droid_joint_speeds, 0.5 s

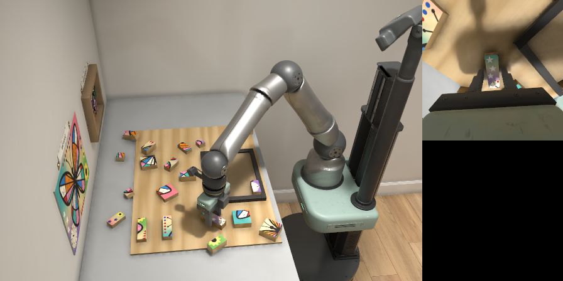R joints -6 29 34 94 -19 62 86, 495 271 33, 0 0 -100, -66 -76 0, 40. Torso joints 308. Base. Camera 597 1153 1066, -8 -77 -63, -100 10 1

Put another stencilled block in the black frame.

[0.00, -0.02, 0.01, -0.02, 0.02, 0.04, -0.01, 0.82, 0.000, 0.000, 0.000, 0.000]
